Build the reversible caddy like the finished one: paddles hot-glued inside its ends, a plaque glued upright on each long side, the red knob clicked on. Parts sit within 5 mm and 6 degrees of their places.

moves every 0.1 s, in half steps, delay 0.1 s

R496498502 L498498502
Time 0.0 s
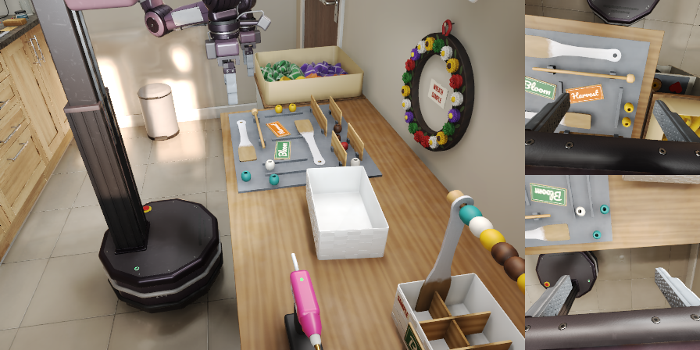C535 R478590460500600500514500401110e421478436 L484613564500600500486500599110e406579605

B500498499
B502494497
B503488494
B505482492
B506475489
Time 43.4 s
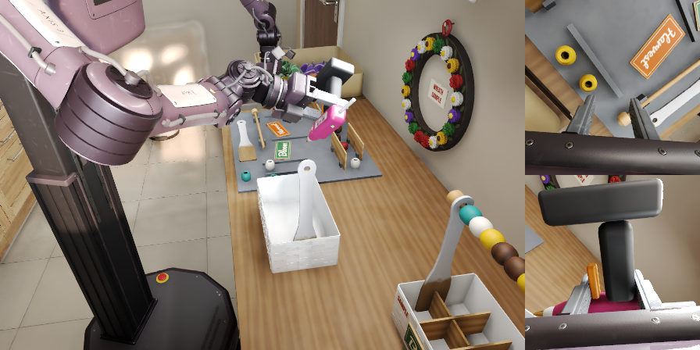C535 R534596431591539511539426445050e455548346 L498649577500598480434485426044e457519562

R442572511 L433522427518572488500
R448562509 L433514413518564492500
R456552509502502500500 L439510401516556496500
R472534506 L449504397512546498500
R484516502 L459500405510536500500
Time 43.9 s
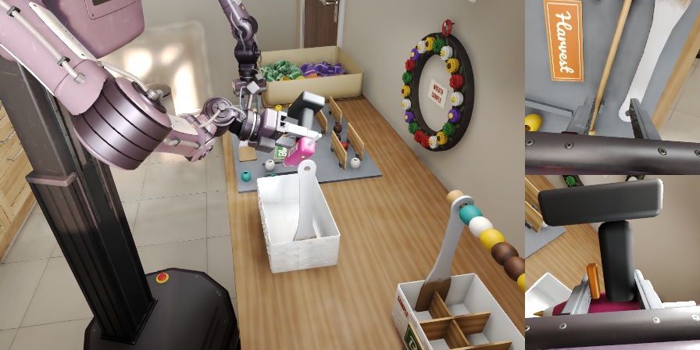C535 R522612434592539511537427443050e454555355 L481653552501600495403499474044e450515565

R492504500 L469498426508526502500
L481498452506514502500
L490498476504506500500
hold
hold
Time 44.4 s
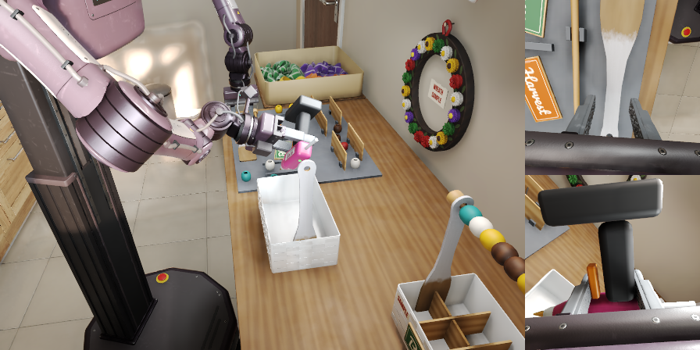C535 R521613434592539511538427443050e454556355 L477653541500600501401500487044e451516565

hold
hold
hold
R498498496 L500500498
R498498494 L500500496
L498498496
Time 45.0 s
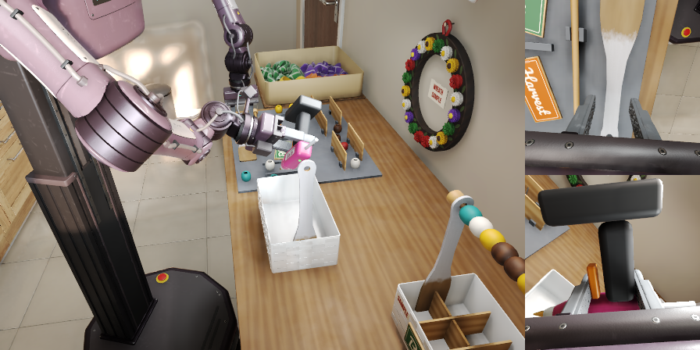C535 R521614433592539511538427443050e454556355 L477653540499600501401500487044e452517564

R496496498
hold
hold
L496506498
L496514498
L496524498
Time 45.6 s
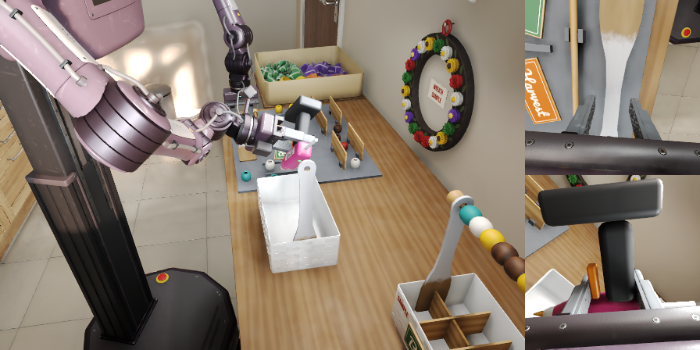C535 R521613433592539511538427443050e454556355 L477655540499600501401500487044e453518564

L496530498
L496528498
L496524498
L498518498
L498510500
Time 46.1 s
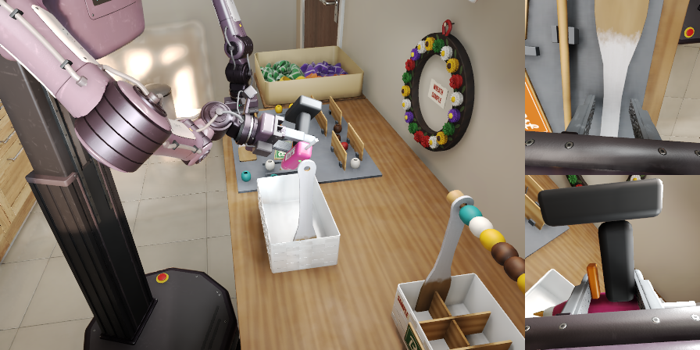C535 R521613433592539511538427443050e454556355 L477663540499600501401499487044e458523561

L498504500
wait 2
L498496498500500500460
L498498498500500500460
L498498500500500500460
L498498500
hold
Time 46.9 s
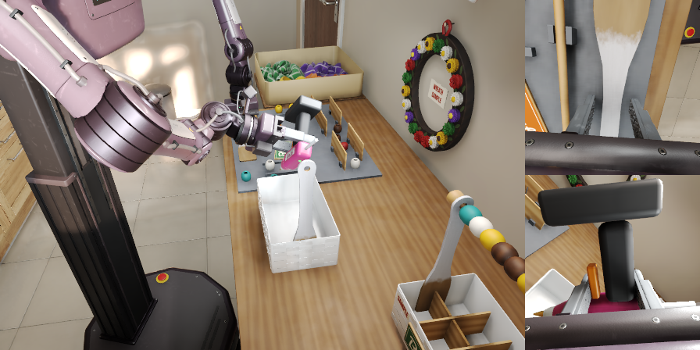C535 R521613433592539511538427443050e454556355 L476663540499600501401499487044e458523561

hold
hold
L498498498500500498461
hold
L498498500500500500500
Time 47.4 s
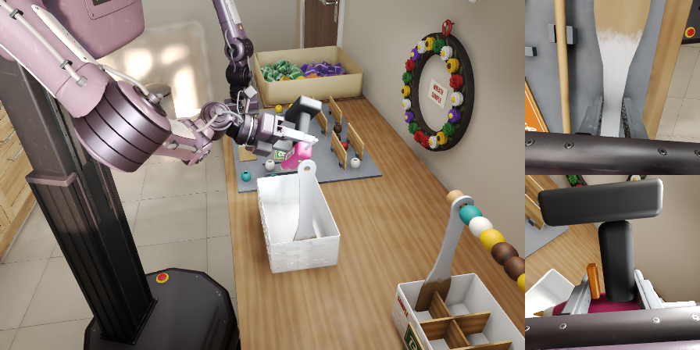C535 R521613433592539511538427443050e454556355 L477663540500600500401500487024e458523561

hold
L498498498
hold
hold
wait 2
L498490498
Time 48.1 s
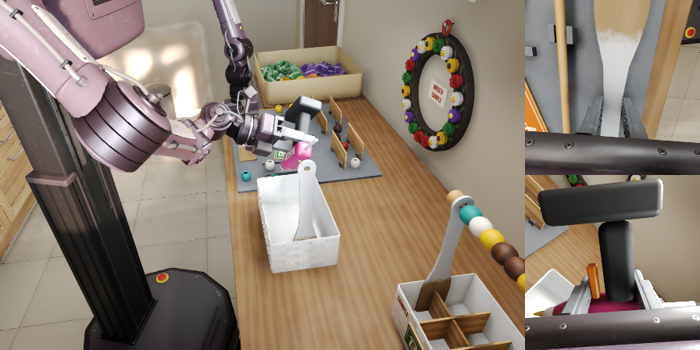C535 R521613433592539511538427443050e454556355 L477663540500600500401500487024e458523561

L498480498
L504468492498498500500
L512456484496494502500
L524452466488482506500
L533454448480468510500
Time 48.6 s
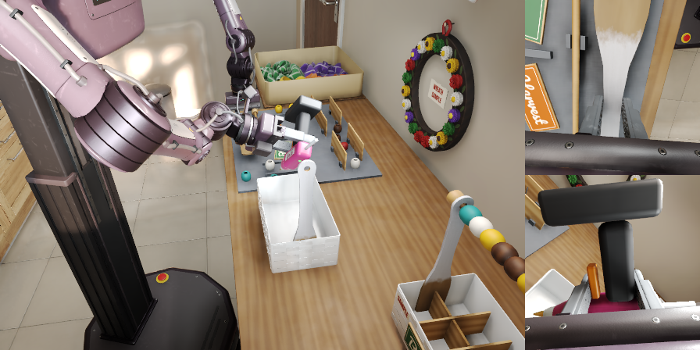C535 R521613433592539511538427443050e454556355 L480654536498600496402497481024e454518563

R498500498 L537454435474456518500
R498502500 L537454431470448524500
R496508504 L531454432470444530500
R494514506502500498500 L525454434472446536500
R494522508 L521456436475448540500
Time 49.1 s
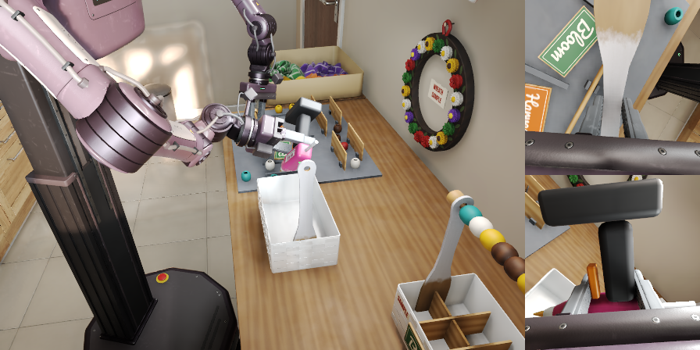C535 R521616434592538511537427443050e453557356 L490641518482592465427464442024e458518562

R494528512 L521456440477448542500
R494528512e500512522 L519456442481448544500
R494526510 L517458442483448544500
R496518506 L515460444485448546500
R496510504 L513462446487450548500
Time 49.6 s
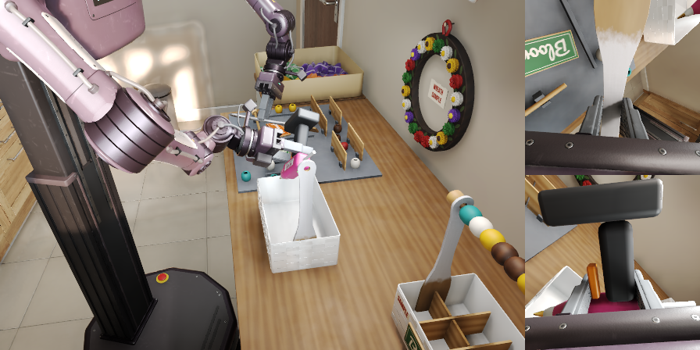C535 R521624437592538511537427443050e452561361 L495630502471572437485432428024e463522558

R496504502 L513462448487450546500
L513464448487448546500
L513466452487448548500
L515468452485450546500
L515468452483450546500
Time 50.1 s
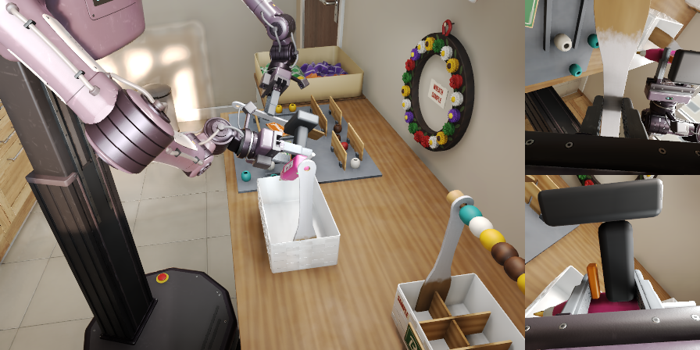C535 R520624438592538511537427443050e452561362 L500621488479550416549431446024e461525559

L513468454481450548500
L513470458479452548500
L511472458475454548500
L509474460471458550500e484526498
L510476464467464550500
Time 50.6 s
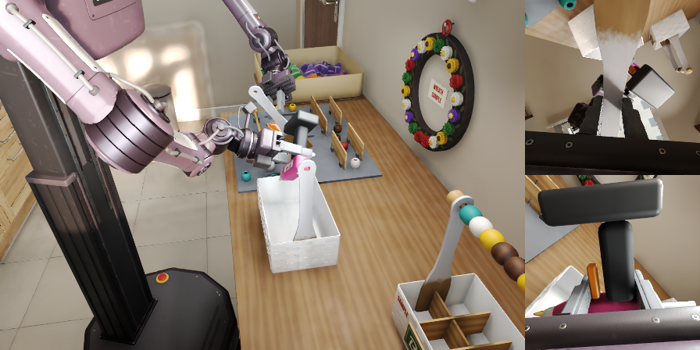C535 R520624438592538511537427443050e452561362 L504613476501524403591460491024e454530561

L508480470465472550500
L502484476467480548500
L502488482474488536500
L500492490482494524500
L498496494492498512500
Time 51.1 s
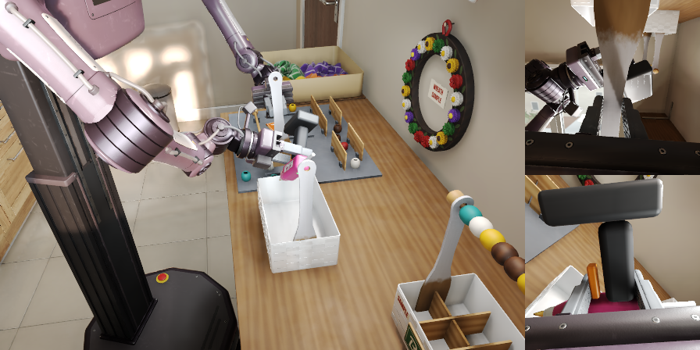C535 R520624438592538511537427443050e452561362 L506609471513501401599498513024e450540558

L496498496498500504500
L498498498
hold
R496498498500500500504
R496504500502498498500
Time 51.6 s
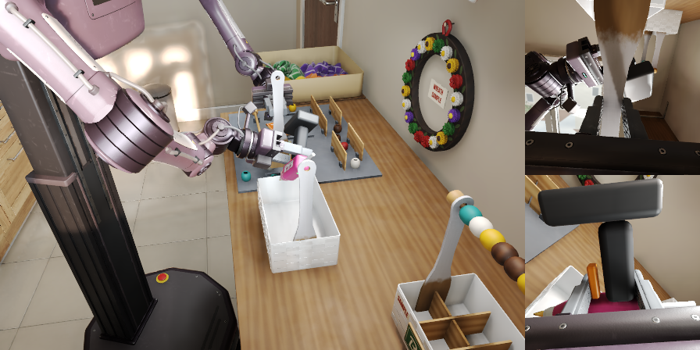C535 R520625438592538511537427443050e452561362 L506609471513500401599500513024e450541558

R496508502
R496508502502496496500
R496506502502496498504
R496504502
R498500500500500500504
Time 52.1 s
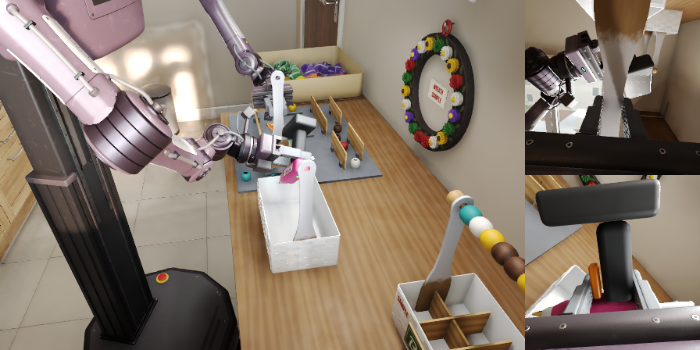C535 R520627439592537514538427443046e451562363 L506609471513500401599500513024e450541558

R500498500
R504496500502500498504
R506496500
R504498500
R504498500500500500500
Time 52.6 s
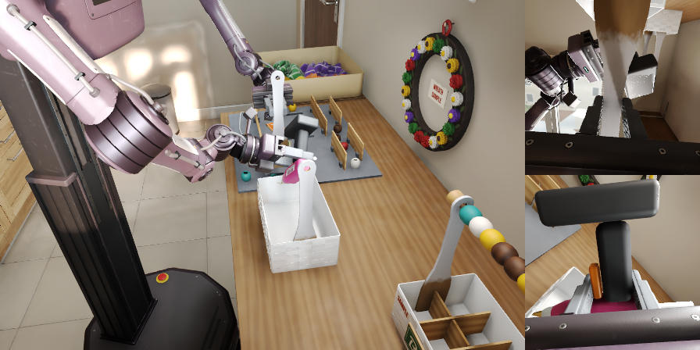C535 R522627439592536514537427443045e451563364 L506609471513500401599500513024e450541558

R506496500
R506496498
R506496498
R506496500
R506496500
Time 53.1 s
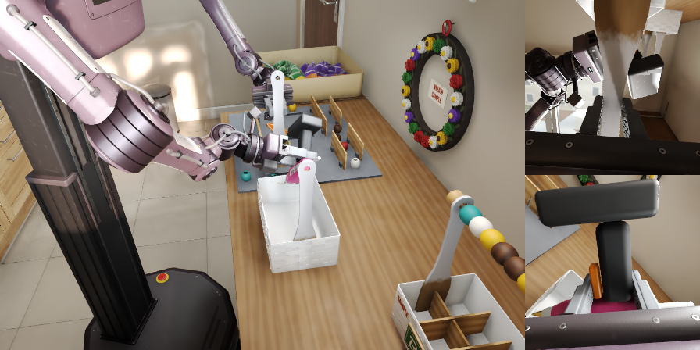C535 R524627439592536513537427443045e451562364 L506609471513500401599500513024e450541558

R504496500
R504498500
hold
hold
hold
R500496498500500500509
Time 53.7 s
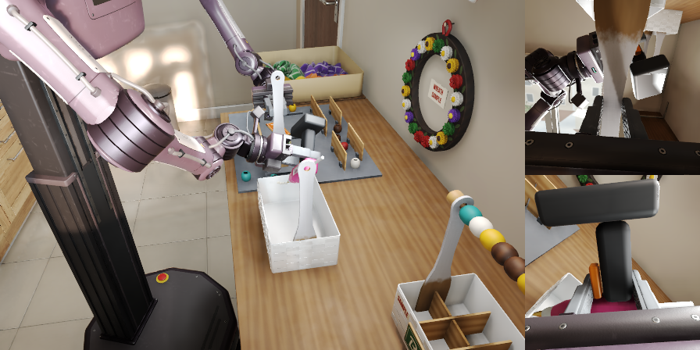C535 R526627440592536514537427443045e452562364 L506609471513500401599500513024e450541558

R502496498
R504496498
R504496498502500500509
R504496500
R504498500500500500509
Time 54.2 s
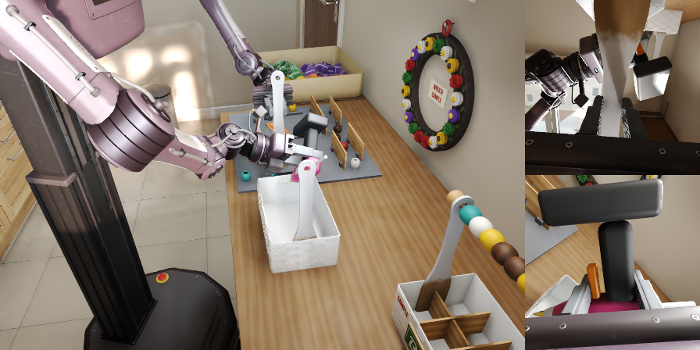C535 R528627440592537514538427443051e452562364 L506609471513500401599500513024e450541558

R504496500
R504496500500500498509
hold
R498498498502500500509
hold
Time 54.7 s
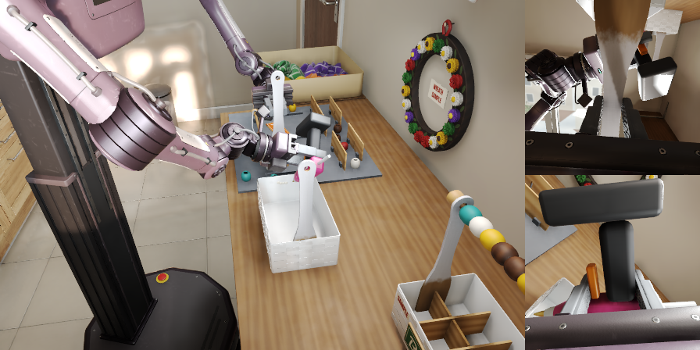C535 R529627440592537514537427443052e452562365 L506609471513500401599500513024e450541558

R496496498500500500509
hold
R498496498500500500506
R498488496
R498476490e510488488
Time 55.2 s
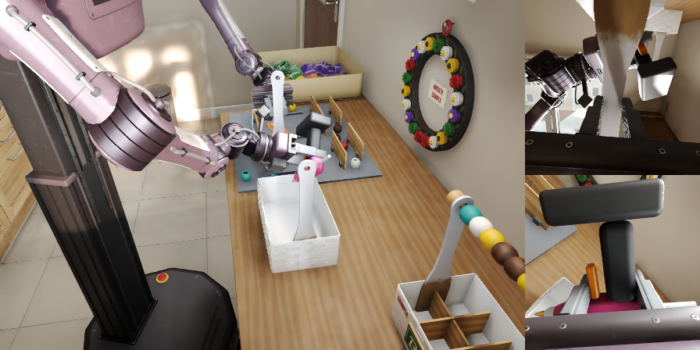C535 R529626440592537513538427443052e452562364 L506609471513500401599500513024e450541558

R496462484e512480476
R492452480502500498500e508478468
R474452474e504480466 L498492496
R452458475e500482466 L498486492
R432464471e496486472 L498474484
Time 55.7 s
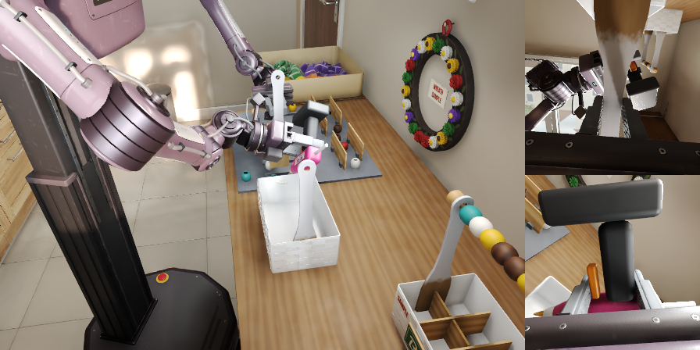C535 R523615434592537514538427443050e454556355 L506608470513500401599500513024e450540558

R424466467498500498500e482498468 L500462476
R437458453492496498500e461502447 L502454468
R461444439488492496500e457484427 L502452464500500498500
R479430424484490496500 L501460456
R485428414478488494500 L505472448
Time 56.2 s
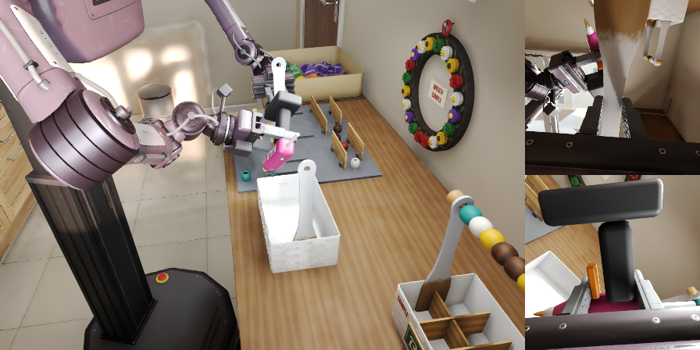C535 R510602419592537515539422452050e445550338 L507597461513500401599499513024e451535560

R483440408474486490500e439438409 L507484438
R479452402472486486500e407450413 L505492434
R475468394472488480500e405454431 L501504440
R474480390472492476500e403456443 L501516450
R482492388474494476500 L502538468
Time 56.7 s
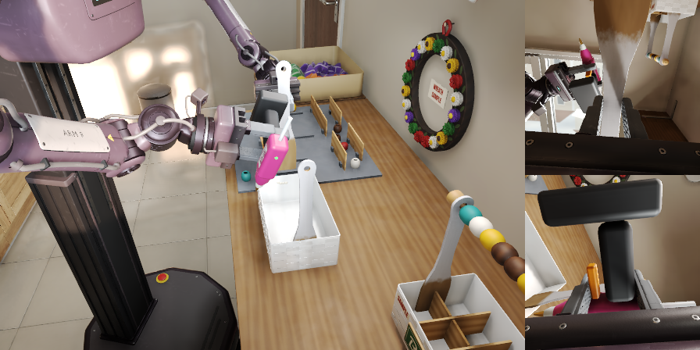C535 R504590391595528517531407480050e422535316 L509597445513500401599499513024e455543555

R490502386476496478500 L502554486
R500508390480496482500e438468481 L500566498
R509508394484496486500 L498570502
R509508410488498490500 L496566506
R509506432492500492500 L496558508
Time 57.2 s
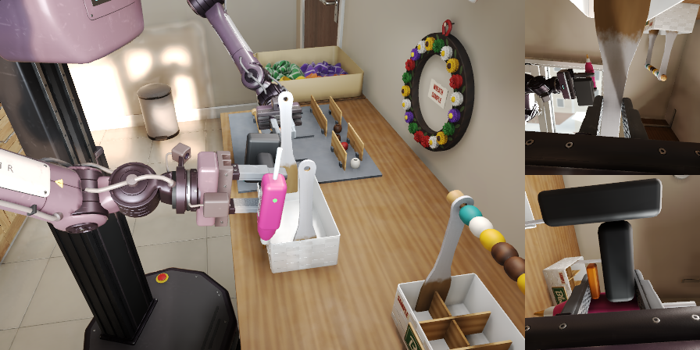C535 R505593362597516517516401499050e406526311 L509615443513500401599499513024e456554546

R506502464496500496500 L496542508
R502498488 L498526508
R500498498 L498512506
L498506504
hold
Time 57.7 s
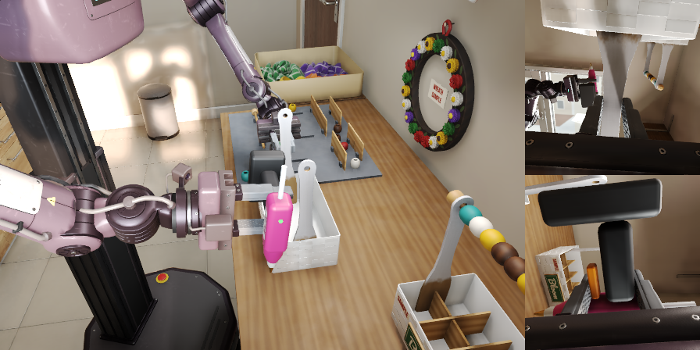C535 R506593356597515517515401501050e406525311 L509622444513500401599499513024e456557543

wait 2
R498496502
hold
L498498502
L498496502
hold
L498496502498500500500
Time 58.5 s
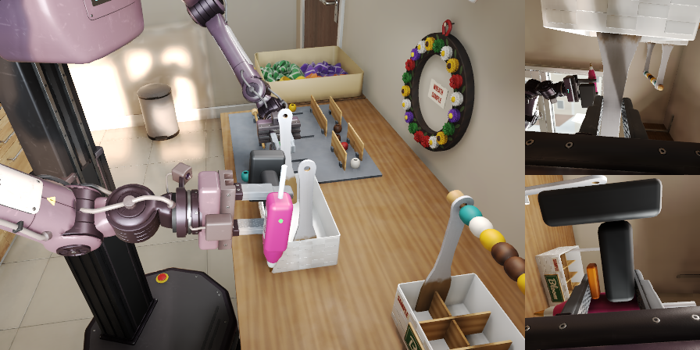C535 R506593356597515517515401501050e405525311 L509622444513500401599499513024e456557543

L498496504
L498496506
L496498508
L496498510
L496498510
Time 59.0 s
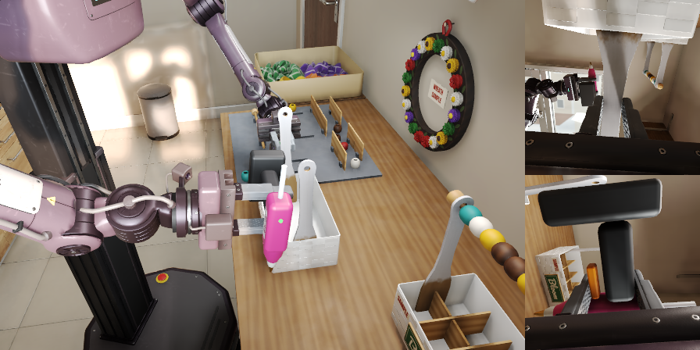C535 R506593356597515517515401501050e405525311 L509621446513499401599499513024e456557544

L496500510
L498500508
L498500506
hold
L498502504
